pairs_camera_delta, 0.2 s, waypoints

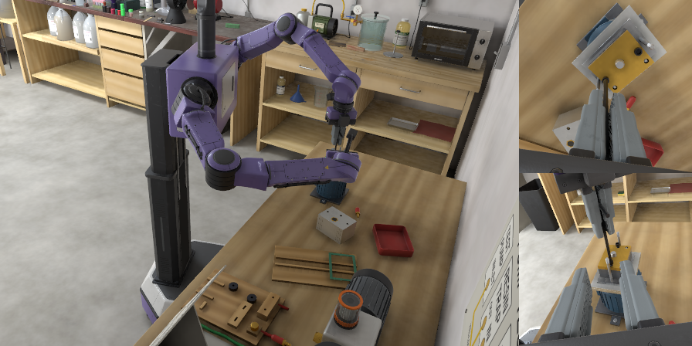R 257 -62 1383, 11 -23 97, 99 11 -8, 29. L 273 -115 1517, -6 84 53, 99 -2 15, 8. Base. Camera 934, 6 -85 -53

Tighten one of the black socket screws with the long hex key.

R: position x=+0 y=+0 z=+0 | L: position x=+0 y=+2 z=+1 rotation rx=+0.0 ry=+0.1 rz=+0.0 grip=-8 | base forward=+0 left=+0 turn_left=+0.0
